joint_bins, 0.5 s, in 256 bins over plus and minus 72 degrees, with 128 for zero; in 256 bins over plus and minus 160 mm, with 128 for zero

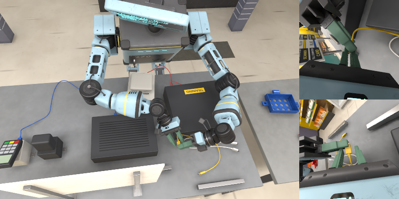R joints 116 17 -88 92 -133 54 101, 638 64 115, 63 46 -63, 0 -81 -59, 34. L joints 105 24 -61 59 113 -73 26, 662 73 120, 1 -81 -58, 0 58 -81, 8. Torso joints 345. Base. Camera 922 -155 1012, -51 11 -85, 12 99 5

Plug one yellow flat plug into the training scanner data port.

128 128 128 128 128 128 128 0 128 128 128 128 128 128 128 0 128 128 128 128
